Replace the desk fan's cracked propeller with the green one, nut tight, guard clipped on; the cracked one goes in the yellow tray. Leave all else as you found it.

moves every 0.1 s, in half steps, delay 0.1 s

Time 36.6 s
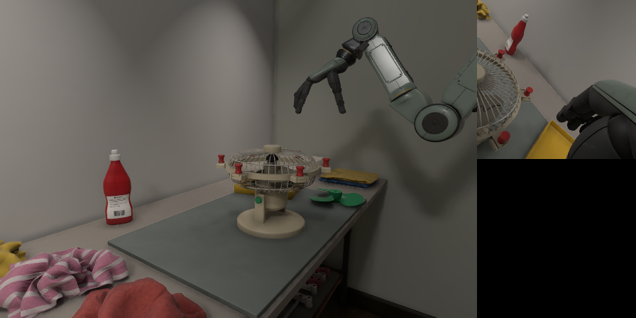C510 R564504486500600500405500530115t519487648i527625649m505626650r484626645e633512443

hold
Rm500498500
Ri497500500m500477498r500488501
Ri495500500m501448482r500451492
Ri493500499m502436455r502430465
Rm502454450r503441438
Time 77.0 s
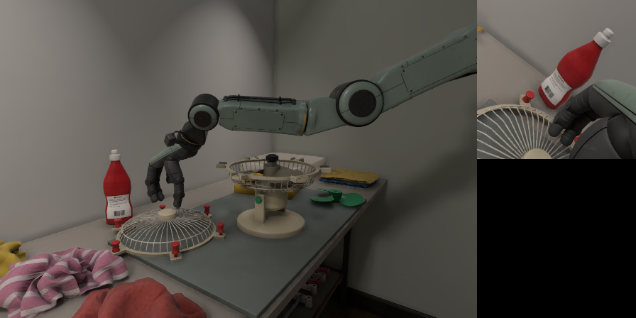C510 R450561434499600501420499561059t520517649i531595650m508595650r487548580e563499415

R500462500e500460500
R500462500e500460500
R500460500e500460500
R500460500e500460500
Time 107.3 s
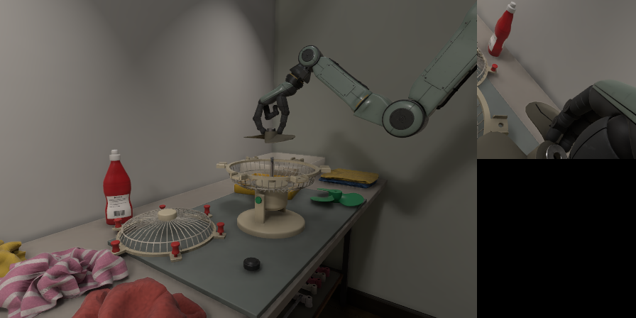C510 R527521501500600500405500533037t520528649i531584649m508584650r487552567e612510447

R512498612502512500500
R511498610502512500500
R511500606502512500500
R509510592502512502500
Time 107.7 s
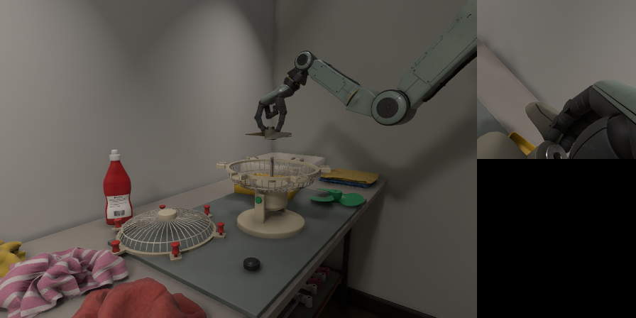C510 R530521526500600499409501541037t520528649i531584649m508584650r487552567e610503459

R505522572502510502500
R503546544502508500500
R501570522502508500500
R499596506502510502500
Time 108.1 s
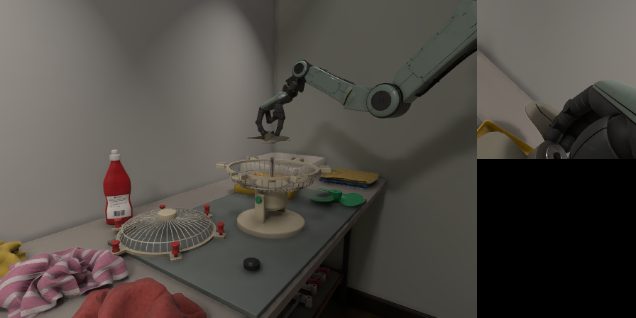C510 R531529540500600499412501547037t520528649i531584649m508584650r487552567e610498467

R498608498502510502500
R499614494502510500500
R499614494502508500500
R497606496502506502500t500515497
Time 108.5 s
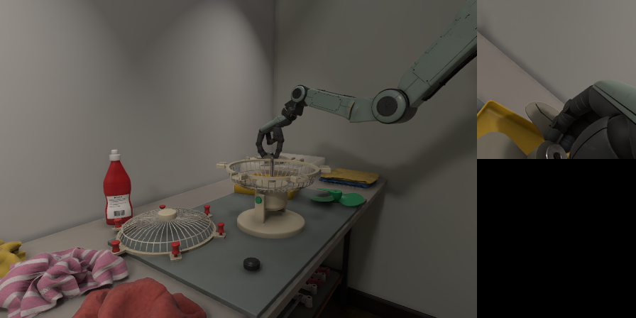C510 R531552541500600500416501554037t520528649i531584649m508584650r487552567e612502463

R499596496502506502500
R499572496
R499550496
R497532496
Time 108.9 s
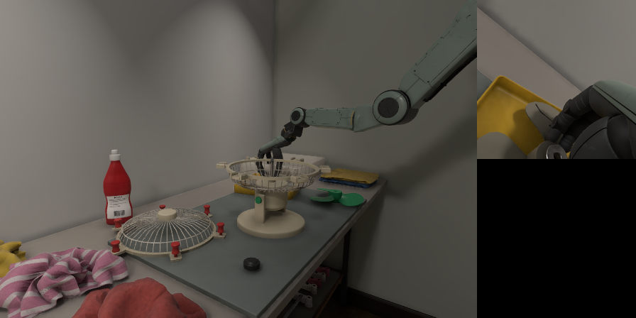C510 R531571541500600500417500556037t520528649i531584649m508584650r487552567e613503462

R499522496
R500510498
hold
hold
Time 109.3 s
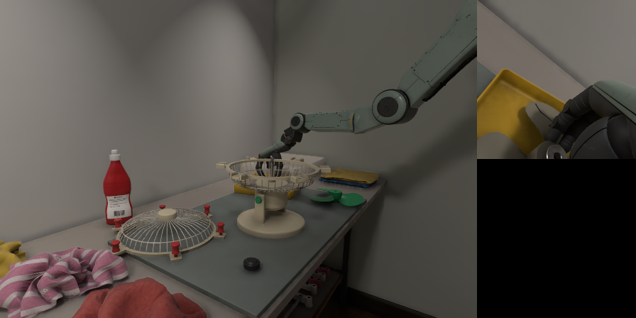C510 R531575541500600501417499556037t519528649i531584649m508585650r487552567e612502462

Rt500507499i500497500m500496499
Rt500499500i500499500m500499500
Ri500501500m500501500
hold
Rt500500499i500502500m500501500
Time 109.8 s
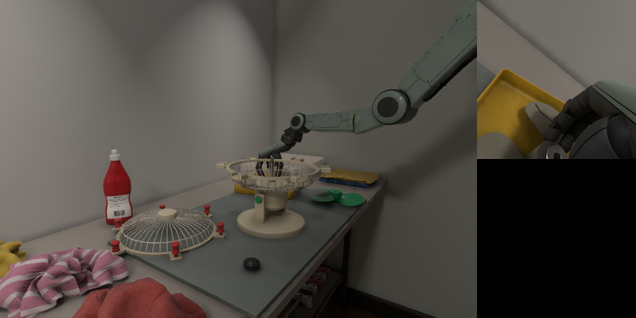C510 R531575541500600501417499556041t519526649i531585649m508586650r487552567e612502462

Rt500499500m500501500
Rt500495500i500506500m500505500r500500501
Rt500491500i500511500m500509499r500498505
Rt500490500i500515500m500511500r500498506
R498498500t500490500m500510500r500499506
Ri500504500r500499507
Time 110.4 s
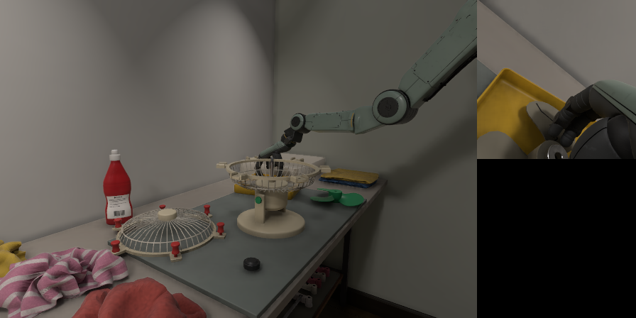C510 R531575541500600501417499556059t519518648i531597650m508595649r487550571e612502462

Rr500499506
Rr500499504
Rr500499502
hold
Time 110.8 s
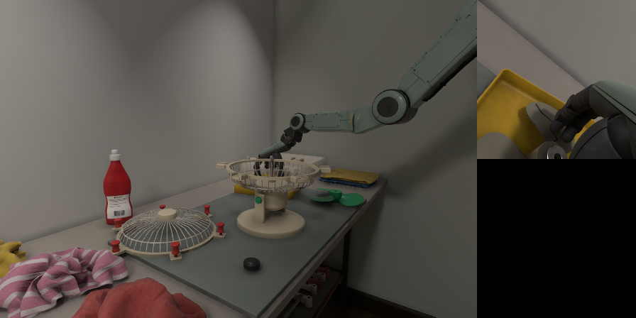C510 R531575541500600501417499556070t519511649i531601650m508601650r487549579e612502462

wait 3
R500492500
R500478500
R504460497
R507442495500502500500
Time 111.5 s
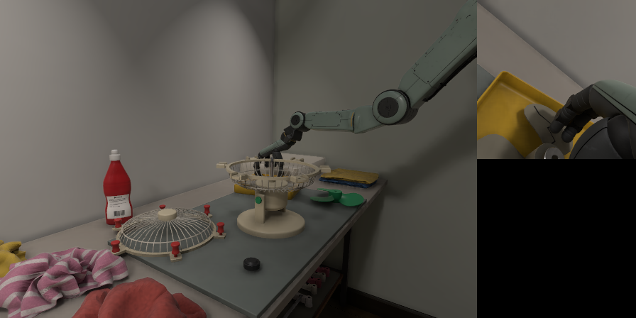C510 R531572541500600501417499556070t519511649i531601650m508601650r487548579e612503461

R518444487500504500500
R538464472498508498500
R558484458498514498500
R573496448500518500500
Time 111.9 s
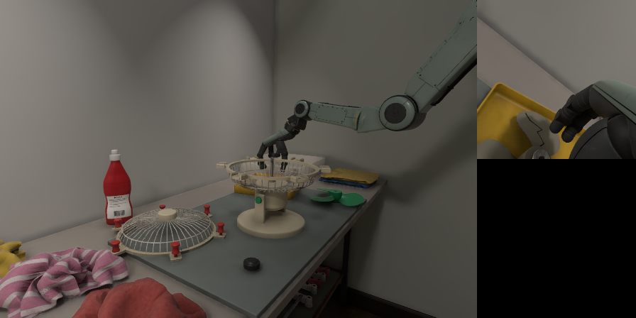C510 R535562537500600501419499559070t519511649i531601650m508601650r487548579e617507456

R583500438500520500500
R593502433498524498500
R598504430498528498500
R600504427498530498500
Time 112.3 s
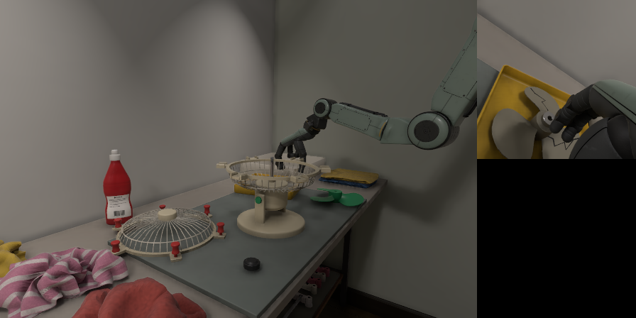C510 R553561524499600501430499571070t519511649i531601650m508601650r487548579e631519440

R600502427498528498500
R596502430500526498500
R589508435500522498500
R569520449498516498500
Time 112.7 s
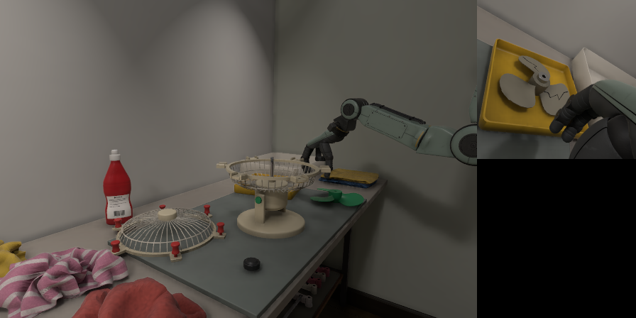C510 R574561509499600501446498584070t519511649i531601650m508601650r487548579e647525420

R549532466497510496500
R525542482
R509540494500502498500
R504522497
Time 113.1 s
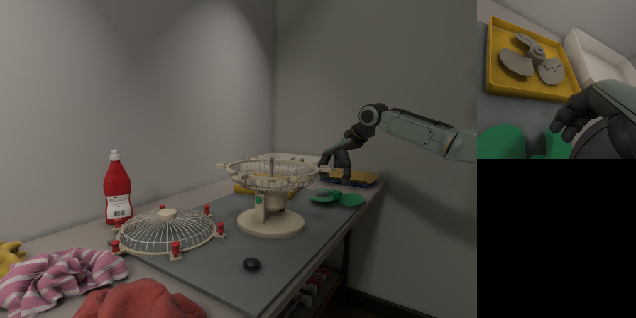C510 R586567501500600500453499588070t519511649i531601650m508601650r487548579e655525409

hold
R500500500
hold
R500504502t500503500i500497500m500498500
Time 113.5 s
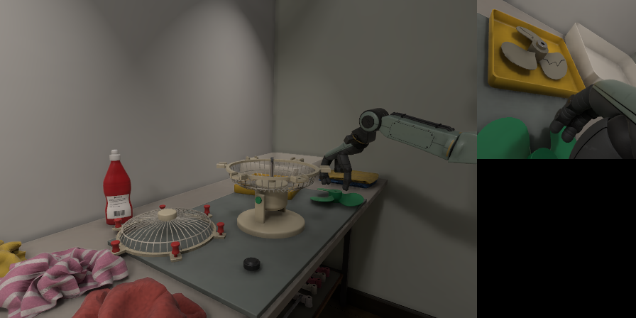C510 R586569500500600501454500589070t519511649i531601650m508601650r487548579e656525408

R505518505t500506500i500494500m500495500
R507530505
R505530503498500500500t500505500i500495500m500495500
R502522502t500504500i500495500m500495500
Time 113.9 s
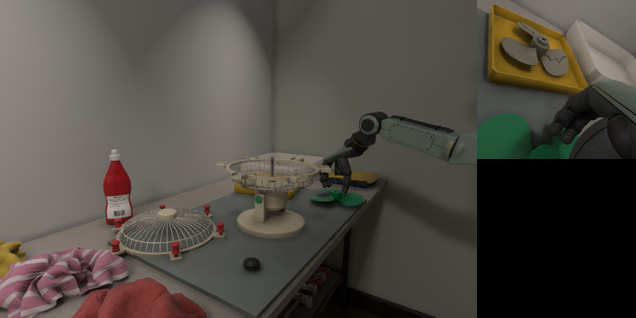C510 R587573501500600500454500589061t519516649i531596650m508597650r487548579e656525408

R500510500t500504500i500495500m500495500
R500504498t500503500i500495500m500495500
R500504498500500500500t500504500i500496500m500495500
Rt500504500i500496500m500495500
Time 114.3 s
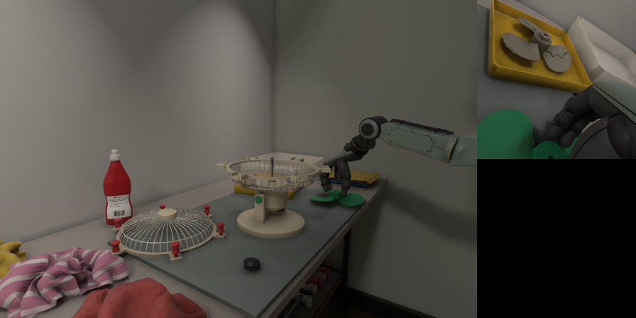C510 R587576502500600500454500589052t519520649i531590650m508592650r487548579e656525408

Rt500504500i500496500m500495500
Rt500499500i500496500
Ri500496500m500496500
Ri500496500m500496500
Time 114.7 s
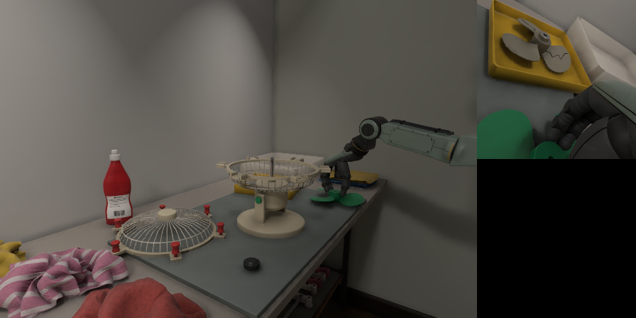C510 R587576502500600500454499589045t519522649i531585650m508587649r487548579e656525408

Ri500496500m500496500
Ri500496500m500496500
Ri500501500m500496500
Rm500496501
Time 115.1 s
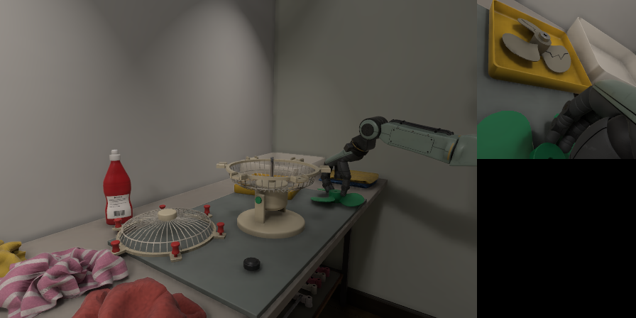C510 R587576502500600500454499589042t519520649i531581650m508583649r487548579e656525408

Rm500496501
Rm500496500
R500498498t500506500i500498500m500500499
R500484498t501513498i499495499m500497498r500501497
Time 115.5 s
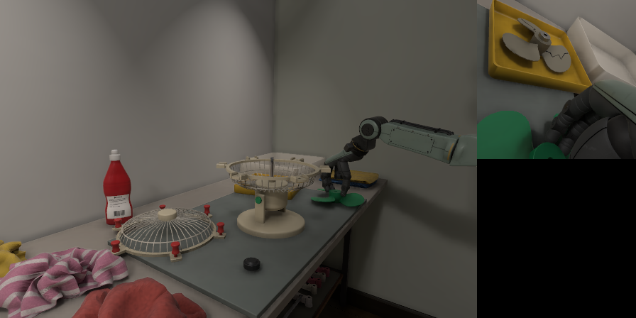C510 R587576502500600500454500589042t519520649i531583650m508579650r487548579e656525408

R500462500t501516498i499494499m500495498r500500496
R500434500500498500500t500511499i499495499m500495499
R500412500500494500500t500510499r500500497
R500396500500492500500t500512498i499494499m500493498r500500497
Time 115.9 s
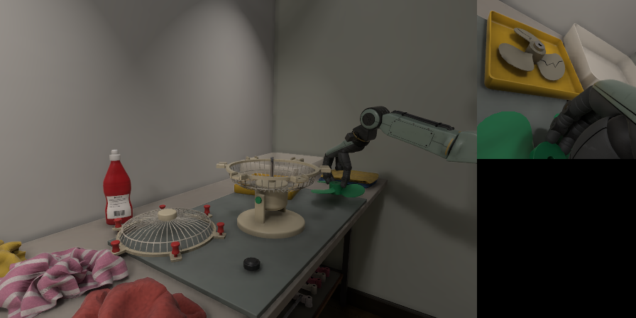C510 R587565501500600500453500588039t520523649i531582650m508581650r487548576e656525409

R500386500500488500500t501514497i499493498r500500497
R500382500498486500500t501515497m500492497r500501497
R500384500498486498500r500501497
R495392497500486498500r500501497
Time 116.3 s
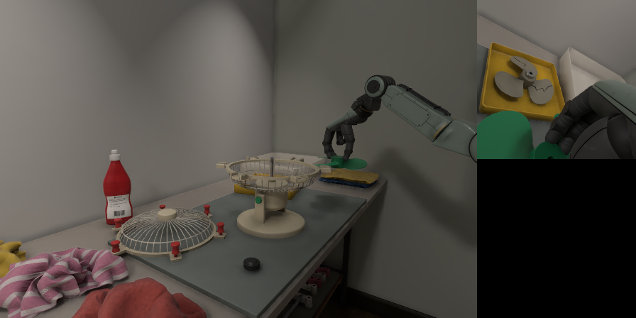C510 R587541501499600500445499584038t520523649i531581650m508580650r487549572e651525415

R484406490500486498500r500501497
R465434473498486500500
R442462457498486500500
R423484439498484498500r500501499
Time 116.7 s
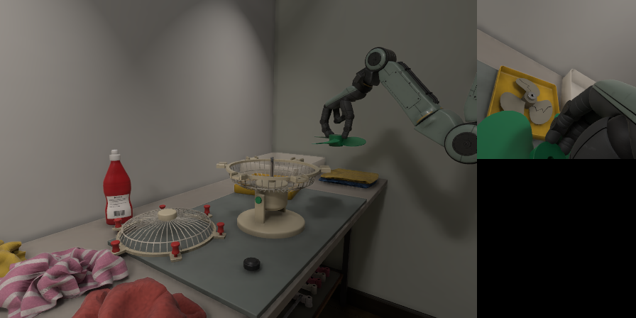C510 R582523497499600500437499578038t520523649i531581650m508580650r487550568e643524425

R412496431500482500500
R407500428500482500500
R407500428498482500500
R408498430498484502500
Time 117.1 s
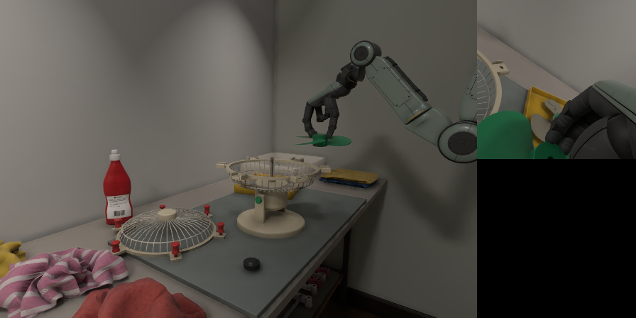C510 R562522482501600501427500569038t520523649i531581650m508580650r487551568e637523425

R408500430498484502500
R408500430498484502500
R409500427498484502500
R410498429500486502500
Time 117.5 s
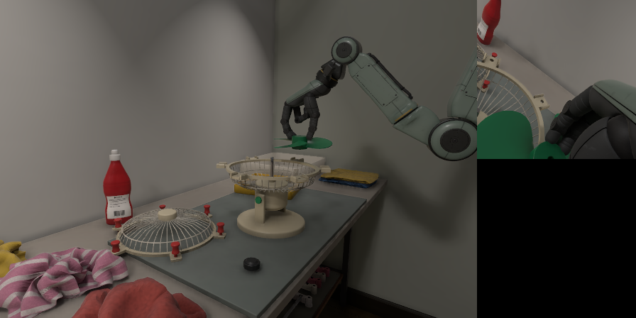C510 R542522467501600500420500559038t520523649i531581650m508580650r487551568e628521424

R414500433500488502500
R428504445498492502500
R445508458498494502500
R463508473
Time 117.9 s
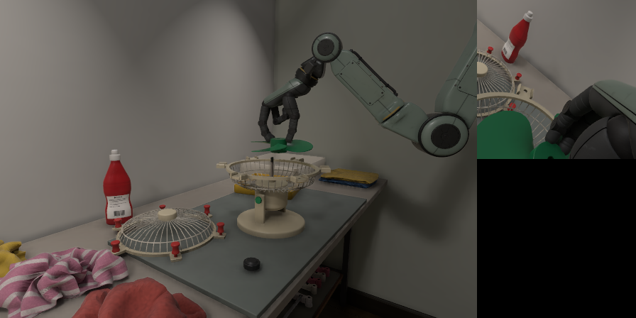C510 R525523453501600500415500553038t520523649i531581650m508580650r487551568e618519422

R481506485
R493502495
R498500498
hold
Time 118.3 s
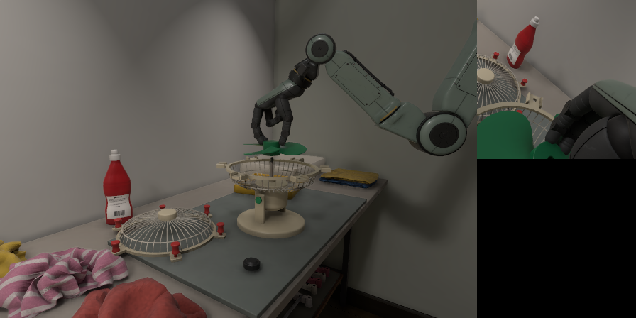C510 R521524450500600500415500552038t520523649i531581650m508580650r487551568e616518421

Rt500514498
R502500502
R504502501498500502500
R504506501497500505500
R504508501
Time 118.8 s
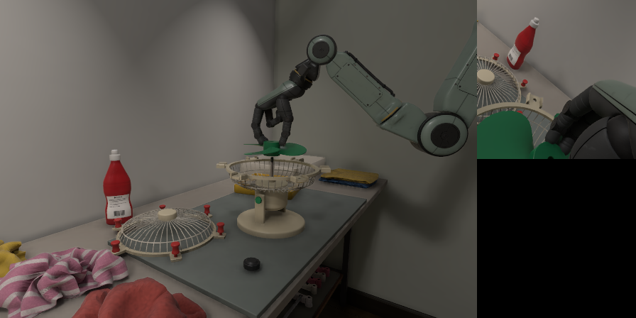C510 R521525450498600499415499552038t519523649i531581649m508580649r487551568e617518421

R502506500
R500504500
R500506500
R500506500
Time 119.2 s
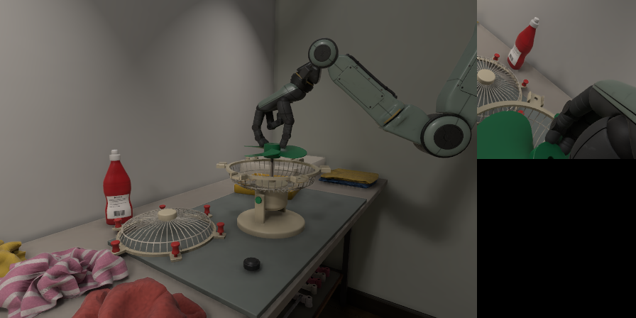C510 R521526450498600498415499552038t519523649i531581649m508580649r487551568e619519421

R500508500
R500510500
R500508500
R500504500
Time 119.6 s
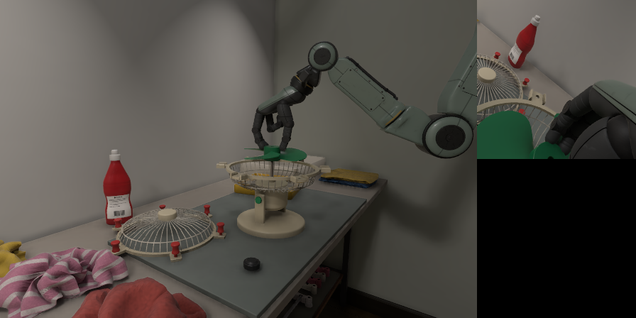C510 R521528450498600498415499552038t519523649i531581649m508580649r487551568e620519421

hold
hold
R500512500
R500526500
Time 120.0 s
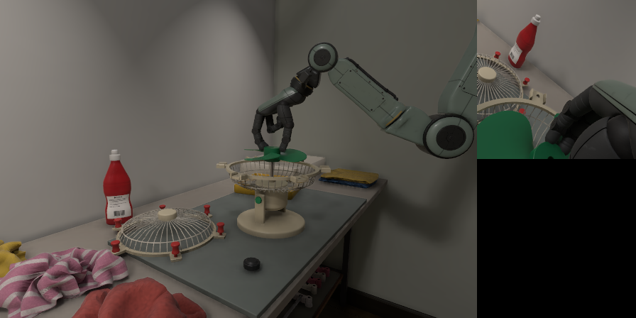C510 R521529450498600498415499552038t519523649i531581649m508580649r487551568e620519421

R500534500
R500542500
R500536500
R502532500
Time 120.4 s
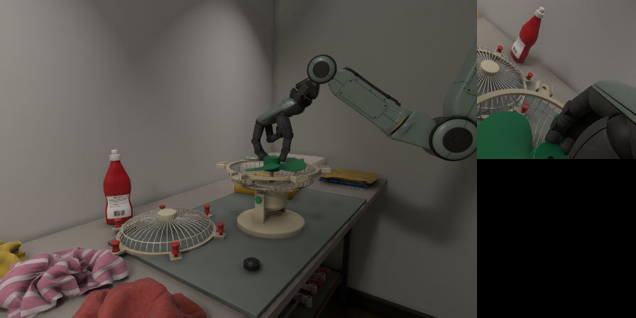C510 R521537450498600498415499552038t519523649i531581649m508580649r487551568e623520420

R500526500
R500518500
hold
R500502500
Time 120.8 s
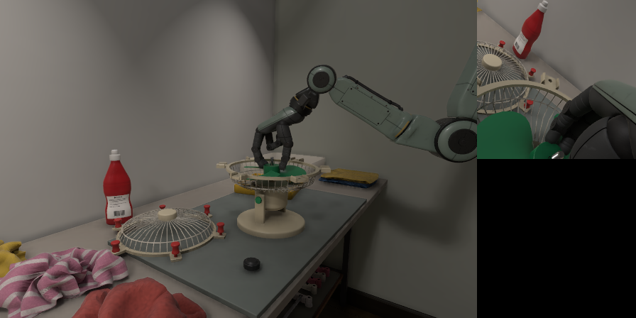C510 R521542450498600498415499552038t519523649i531581649m508580649r487551568e626521419

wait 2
Rt500508499i500497500m500497499
Rt500499500i500499500m500499500
Ri500501500m500501500
hold
Rt500500499i500501500m500502500
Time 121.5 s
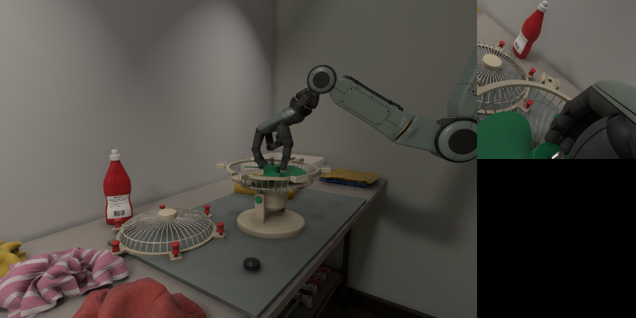C510 R521542450498600498415499552041t519521649i531582650m508580649r487551568e626521419

Rt500499500i500502500m500502500
Rt500495500i500506500m500506500r500500501
Rt500493500i500511500m500514500r500498506
Rt500492500i500513500m500520500r500499506
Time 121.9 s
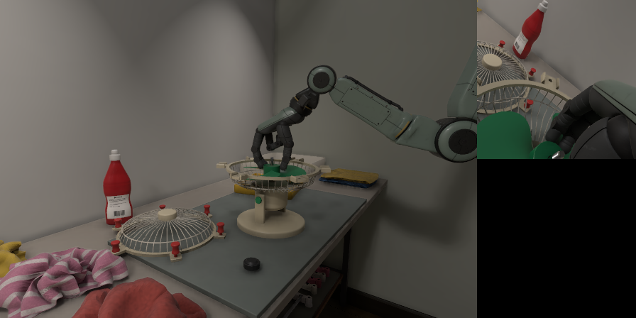C510 R521542450498600498415499552045t519519649i531585650m508583649r487551568e626521419

Rt500492500i500514500m500522500r500499507
Rt500493500i500511500m500512500r500499506
Rt501496500i500506500m500502501r500499505
Rt501499500r500499503
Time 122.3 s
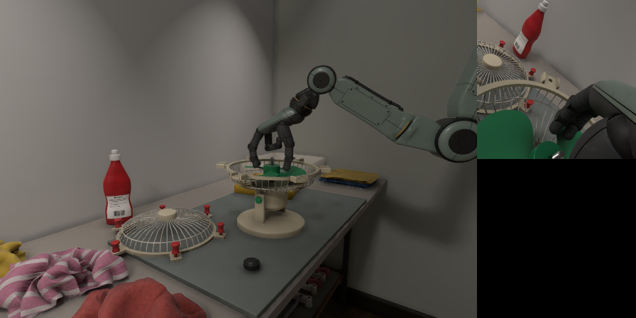C510 R521542450498600498415499552075t519510649i531601650m508606649r487549576e626521419

hold
Rt500501500
Rm500499500
Rm500499500
hold
R500494500
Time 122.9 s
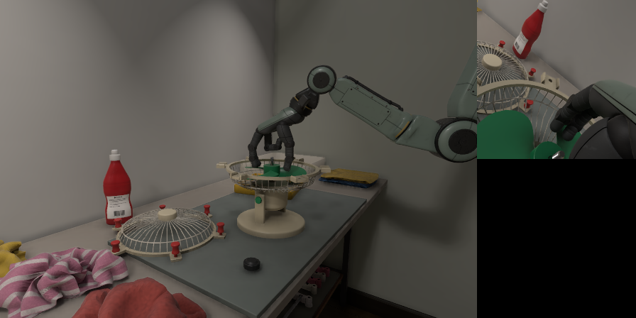C510 R521542450498600498415499552075t520509649i531603650m508604650r487548579e626521419

R500486500
R500472500
R500460500
R500456500
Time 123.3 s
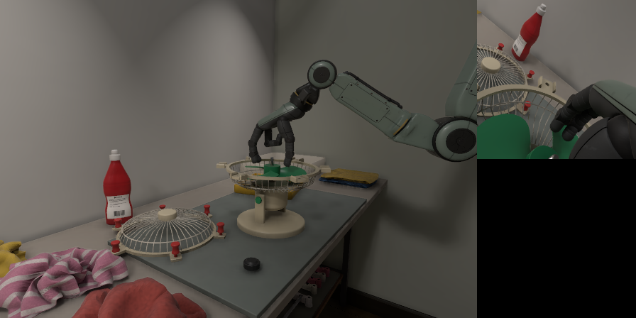C510 R521537450497600498415499552075t520509649i531603650m508603650r487548579e625521419

R500462500
R500474500
hold
hold
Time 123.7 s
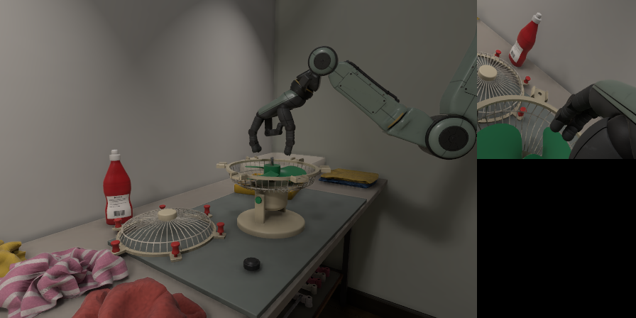C510 R521530450498600498415499552075t520509649i531603650m508603650r487548579e621520420

hold
Ri499501500m500499500
Rt500495501i497507502m499485495
Rt500487501i494515501m498460476
Rt500482499i493517499m499454454
Rt500484498i492513497m501468452
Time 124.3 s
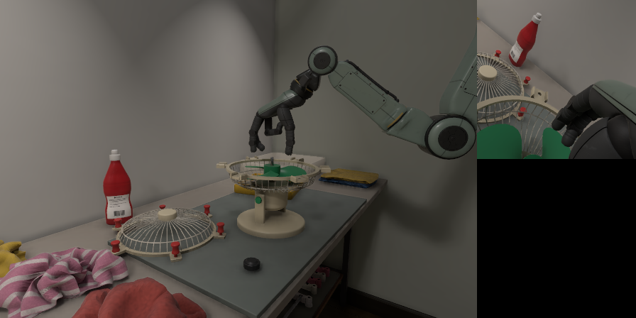C510 R521530450498600498415499552076t520503650i528612651m507584642r487548579e621520420

hold
Ri497503499m501497488
Rm501500494
Rm500501495
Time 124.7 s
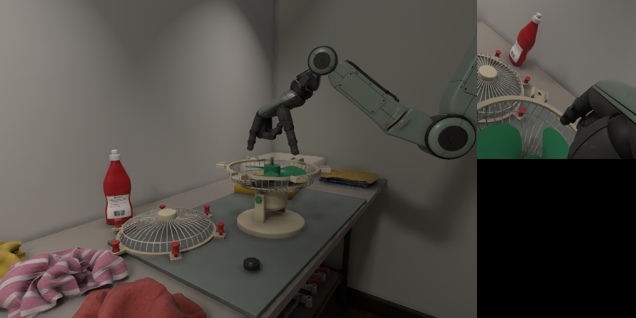C510 R521530450498600498415499552082t519487648i520625648m508552595r487548579e621520420

hold
R502498512t500507501i500497501
R503498532t500511501i500494501
R505496558t500513501i500491502
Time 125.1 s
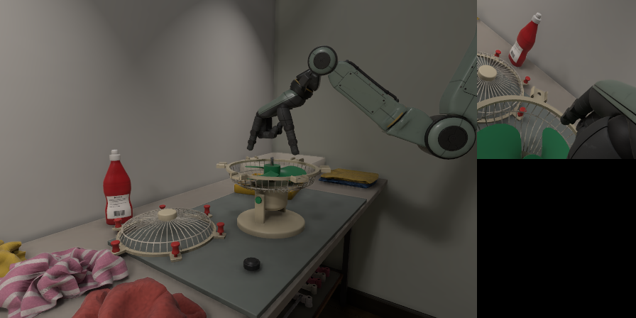C510 R521530451498600498415499552081t520489648i520624649m508553590r487548579e621519421

R509496584t500511500i500490500
R512496599500502500500t500511500i500490500
R512494603t500511500i500490500
R512494601502502500500t500511500i500490500
